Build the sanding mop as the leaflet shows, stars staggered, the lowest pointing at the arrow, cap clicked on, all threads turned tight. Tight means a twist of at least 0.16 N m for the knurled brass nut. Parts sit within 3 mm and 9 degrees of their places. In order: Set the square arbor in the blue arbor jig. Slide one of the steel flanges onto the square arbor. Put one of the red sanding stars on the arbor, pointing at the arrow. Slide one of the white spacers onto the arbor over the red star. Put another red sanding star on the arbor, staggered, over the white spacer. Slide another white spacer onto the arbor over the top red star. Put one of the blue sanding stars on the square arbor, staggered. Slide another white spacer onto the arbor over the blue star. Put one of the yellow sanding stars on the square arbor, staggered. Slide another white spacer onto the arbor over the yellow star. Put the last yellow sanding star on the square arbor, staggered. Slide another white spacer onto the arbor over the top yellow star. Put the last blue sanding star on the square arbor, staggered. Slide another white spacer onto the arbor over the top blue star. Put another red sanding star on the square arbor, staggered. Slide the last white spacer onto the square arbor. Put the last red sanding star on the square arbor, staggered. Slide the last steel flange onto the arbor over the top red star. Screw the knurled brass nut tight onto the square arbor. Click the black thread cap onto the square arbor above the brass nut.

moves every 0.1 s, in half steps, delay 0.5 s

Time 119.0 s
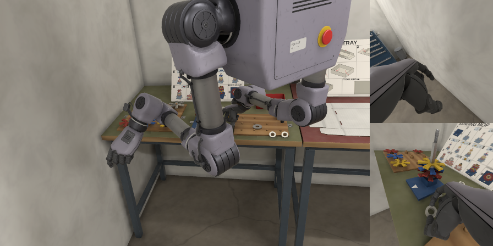C529 R525675553464591480459504591011t516527608i522563609m505543568r489540560l473537555e585619467 L424649461473594522555496583036t515488625i524418626m505457574r489460566l473462559e507619413

R461400556498484499500m500501499r500501499
R446412541498484499500
R433422530500484500500r500501500l500501499
R433448513500488500500
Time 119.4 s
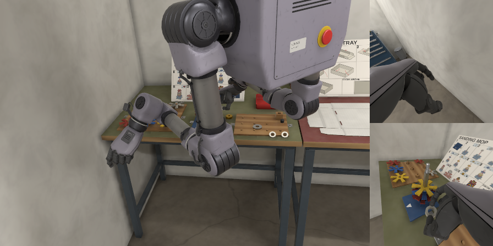C529 R522656565466591477452504588011t516527608i522563609m505543564r488541557l473538552e583619479 L424649461473594523555496583036t515488625i524418626m505457574r489460566l473462559e507619413

R444474500500490500500
R463502496
R480520497
R494520500
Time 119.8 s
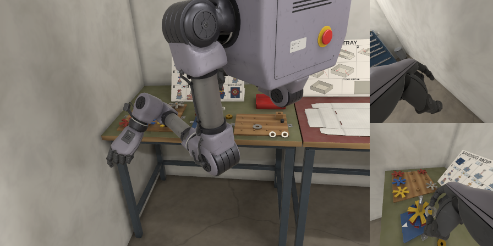C529 R513637575469591473443505582012t516527608i522562610m505545563r488543556l472539551e575614496 L424649461473594523555496583036t515488625i524418626m505457574r489460566l473462559e507619413

R498508499
hold
hold
R501508498
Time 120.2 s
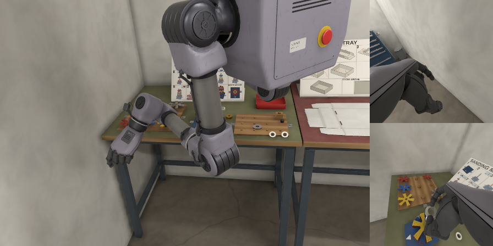C529 R503633576471591471438505579012t516527608i522562610m505545563r488543556l472540551e564610500 L424649461473594522555496583036t515488625i524418626m505457574r489460566l473462559e507619413

R501514498
R500522500
R499528502
R500536500
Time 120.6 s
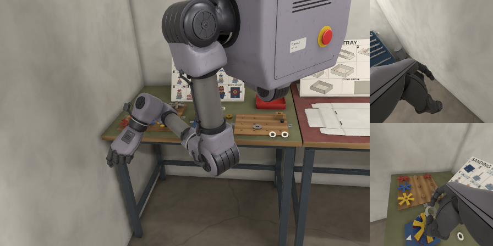C529 R502634576470591472438504579012t516527608i522562610m505545563r488543556l472540551e564610499 L424649461473594522555496583036t515488625i524418626m505457574r489460566l473462559e507619413

R500540500
R500536500
R500534500
R500552500
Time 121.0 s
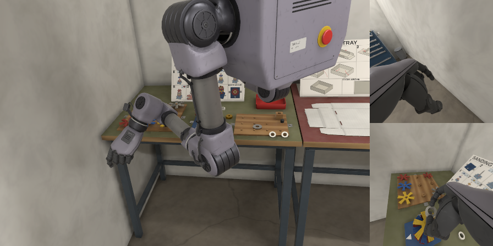C529 R502638576470591472438504579012t516527608i522562610m505545563r488543556l472540551e564610499 L424649461473594522555496583036t515488625i524418626m505457574r489460566l473462559e507619413

R501570498
R501562498t501507498i499493496
R500536500t501508498i499491496
R499512502t501510497i499490495
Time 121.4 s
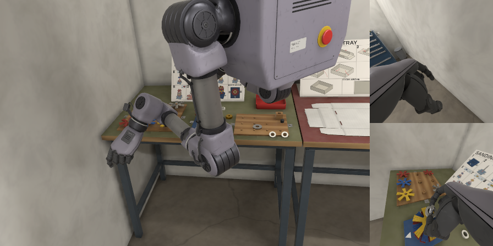C529 R502645576470591472438504579012t516527608i522562610m505545563r488543556l472540551e565611498 L424649461473594522555496583036t515488625i524418626m505457574r489460566l473462559e507619413

Rt501506498i499493497
hold
Rt502506498
Rt501505499i499495498 L499500502500502500500
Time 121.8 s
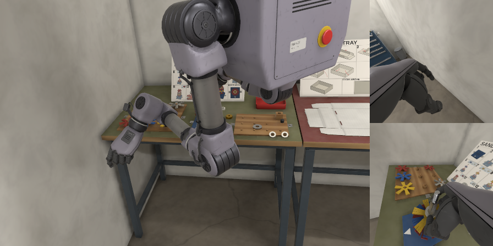C529 R502657576470591471438505579012t516527608i522562610m505545563r488543556l472540551e566611498 L424649461473594522555496583036t515488625i524418626m505457574r489460566l473462559e507619413

R500498500500498500500t500502499i500498499 L492504510500510500500
Rt499500500i500501500 L482510523502520501500
R500498500t500499500 L470514540502532501500
R500496500i500501500 L459520555501544503500
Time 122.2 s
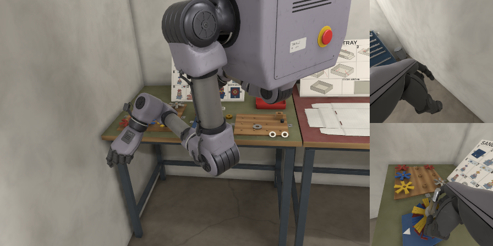C529 R502658576470591472438504579012t515527608i522562610m505545563r488543556l472540551e567611498 L424649461473594522555496583036t515488625i524418626m505457574r489460566l473462559e507619413

R501488503t500498500 L455524562503552503500
R508480507t500496500i500503500 L451526567504558501500
R523474524500502500500t500493500i501508499m500499503r500499503l500499502 L450524569504558501500
R536474540t500496500i500506500m500499507r500499505l500499504 L448524568504558501500
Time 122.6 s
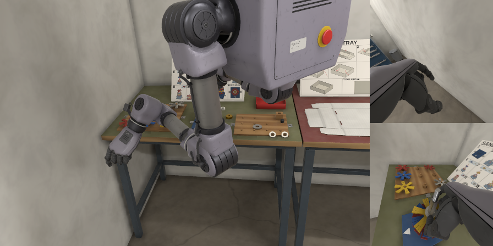C529 R502658576471591471438504578013t515526609i522564610m505545563r488543556l472540551e567611498 L422650464475593526563496577036t515488625i524418626m505457574r489460566l473462559e506619413

R538478545t500500499i500504500m500498507r500499505l500499505 L452524569504556501500
R533482536t500502500m500500506r500499505l500499505 L450526569504558501500
R518490520m500500504r500499505l500499504 L450524569504556500500
R506496507m500501503r500499504l500499503 L453522561504552500500
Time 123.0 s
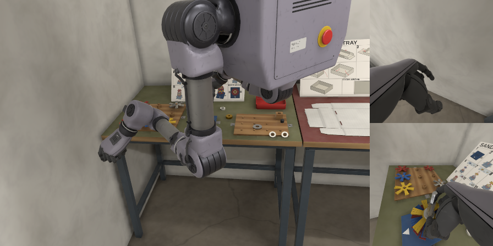C529 R503655577470591472438504578017t515523609i523566610m505545563r488543556l472540551e567611498 L413655478485593534587496549036t515488625i524418626m505457574r489460566l473462559e498619413

Rr500499503l500499502 L462516550504542501500
Rm500500501 L474510533504528501500
Rm500500501 L487506517502514501500
hold
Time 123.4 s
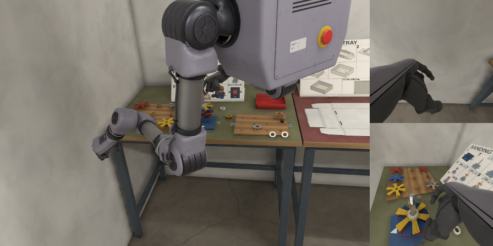C529 R511650585470591472439504579021t515521608i523571610m505543571r489541562l473538557e572610505 L403661492500592539599496511036t515488625i524418626m505457574r489460566l473462559e485619415

hold
L500500500
hold
hold
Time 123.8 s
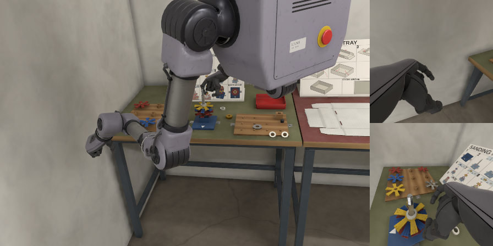C529 R511650585470591472438504579021t515522609i523571610m505543574r489540566l473537559e573610506 L397664501510591540599496485036t515488625i524418626m505457574r489460566l473462559e474616419

L502500501
L504500501
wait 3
B501496497
B504487491
B508473481
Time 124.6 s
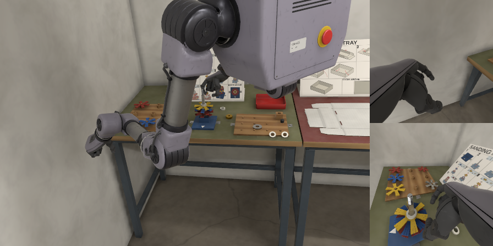C529 R511650585470591472438504579021t515522609i523571610m505544574r489540566l473537559e573610506 L397664502510591540599496484036t515488625i524418626m505457574r489460566l473462559e474616420

B512459471
B515448462
B516442458
B517440457
B517442459
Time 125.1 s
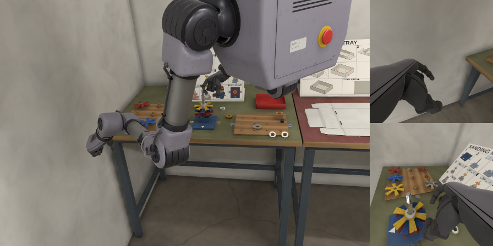C529 R513650586470591472439504579021t515522609i523571610m505544574r489540566l473537559e575610507 L398664504510591539599496483036t515488625i524418626m505457574r489460566l473462559e475616422

B515446461
B513455467
B509468477
L493500495 B505483487
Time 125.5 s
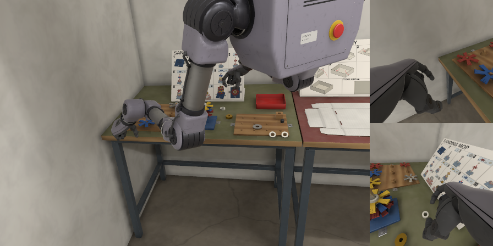C529 R543650605467591475447504585021t515522609i523571610m505544574r489540566l473537559e596610519 L421664534514591538596496474036t515488625i524418626m505457574r489460566l473462559e488616444

hold
hold
hold
hold
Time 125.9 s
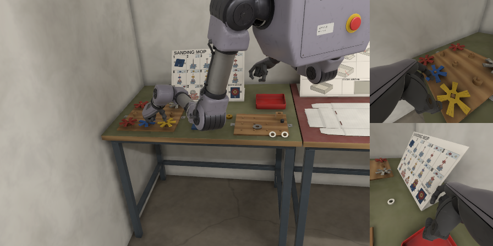C529 R579650622465591479457504590021t515522609i523571610m505544574r489540566l473537559e621610530 L450664565518591537593496463036t515488625i524418626m505457574r489460566l473462559e506616468

hold
hold
hold
L501514504
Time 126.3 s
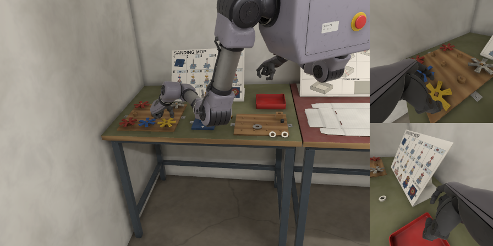C529 R585650623464591480459504591021t515522609i523571610m505544574r489540566l473537559e626610532 L455664570519591536592496461036t515488625i524418626m505457574r489460566l473462559e510616472

L503528506
L501538506500502500500
L500540502
L500534500
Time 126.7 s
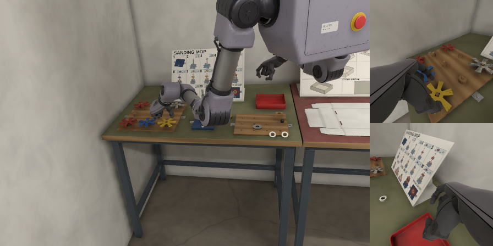C529 R585650623464591480459504591021t515522609i523571610m505544574r489540566l473537559e626610532 L455664570519591536592496461036t515488625i524418626m505457574r489460566l473462559e509616472

L502524500
L500512500
hold
hold
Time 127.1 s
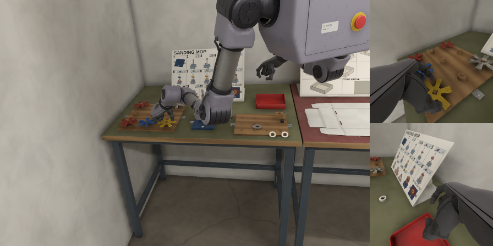C529 R585650624464591480459504591021t515522609i523571610m505544574r489540566l473537559e626610532 L455670571520591536592496460036t515488625i524418626m505457574r489460566l473462559e510616474

hold
hold
hold
hold
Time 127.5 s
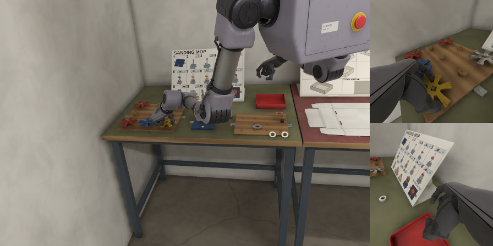C529 R585650624464591480459504591021t515522609i523571610m505544574r489540566l473537559e626610532 L455674571520591536592496460036t515488625i524418626m505457574r489460566l473462559e510616475

L498500498
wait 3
Li500502500
Lt500497500i500505500
hold
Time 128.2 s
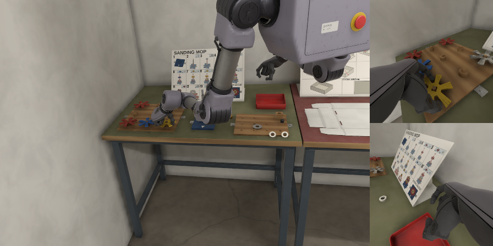C529 R585650624464591480459504591021t515522609i523571610m505544574r489540566l473537559e626610532 L455674571519591536592496460036t515488625i524418626m505457574r489460566l473462559e510616475

Lt500497500i500505500
Lt500497500i500505500
Lt500497500i500505500
Lt500496500i500505500
Lt500495500i500505500
Lt499495500i499506500
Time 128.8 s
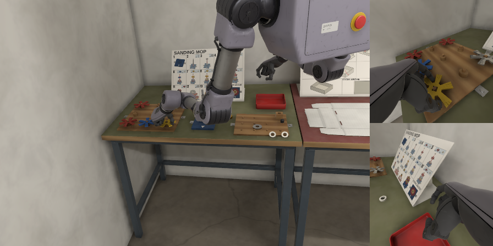C529 R585650624464591480459504591021t515522609i523571610m505544574r489540566l473537559e626610532 L455674571519591536592496460031t515486625i523423626m505457574r489460566l473462559e510616475

Lt500499500i500502500
Lt500493499i499507498m500500499r500500499l500500499
Lt501487497i499512496m500500497r500500497l500500497
L500498500t502483496i499516495
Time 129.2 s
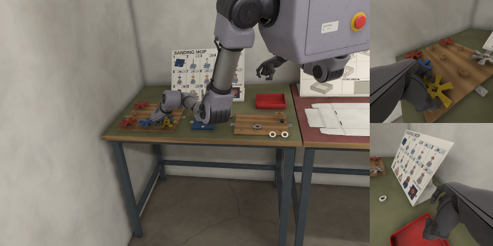C529 R585650624464591480459504591021t515522609i523571610m505544574r489540566l473537559e626610532 L455674571519591536592496460025t515483625i523428626m505457574r489460566l473462559e510616475

L500484498t501490498i499510498m500500497r500500497
L502466498t501491499i499511498m500500497r500500497l500500498
L518446500500508500500m500500497l500500498
L536432504500516500500t502489498i499513497m500500497r500500497l500500498
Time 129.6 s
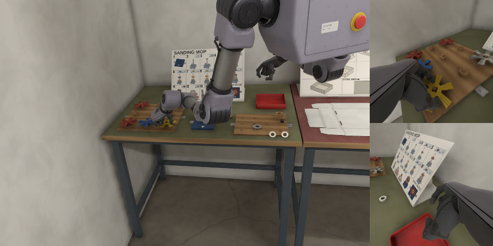C529 R585650624464591480459504591021t515522609i523571610m505544574r489540566l473537559e626610532 L455674571519591536592496460022t515480625i522431626m505457574r489460566l473462559e510616475

L556416507500524500500t502486497i499513496m500500497l500499498
L568406506500530500500t503484497i499514496m500500497r500499497l500499498
L574398507500534500500t503483496i499516495m500500497l500499498
L575398509500534498500m500500497r500499498l500499498
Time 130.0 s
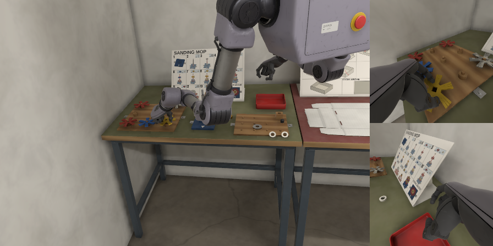C529 R585650623464591480459504591021t515522609i523571610m505544574r489540566l473537559e626610532 L455669571519591536592496460019t514478624i522433625m505456570r489460562l473462556e510616474

L577402510500536498500m500499498r500499498
L579408510500536498500l500499499
L587424511498540498500
L591444511498542498500m500499499r500499499
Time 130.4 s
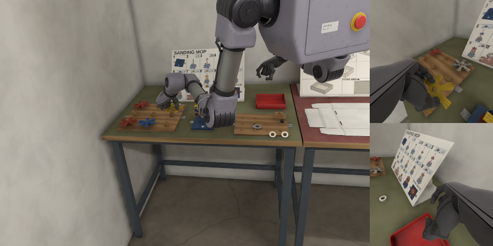C529 R585650623464591480459504591021t515522609i523571610m505544574r489540566l473537559e626610532 L467652572525591532583497445018t514478624i522433625m505456566r488459558l473461553e513617470

L585472511500538498500
L567498508500530498500
L546520506500520500500
L524532503500512500500
